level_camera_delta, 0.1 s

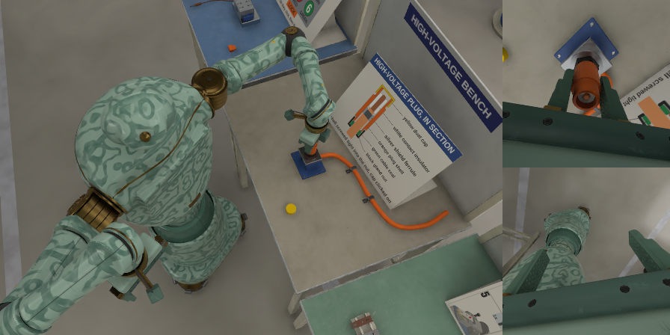R -257 843 164, 0 100 0, -58 0 -81, 110. L 155 1087 617, 0 100 0, 57 0 82, 34. Base. Camera 2075, -4 90 44, 100 4 0

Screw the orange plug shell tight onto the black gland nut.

R500500500 L501499501500521500466 B500500500
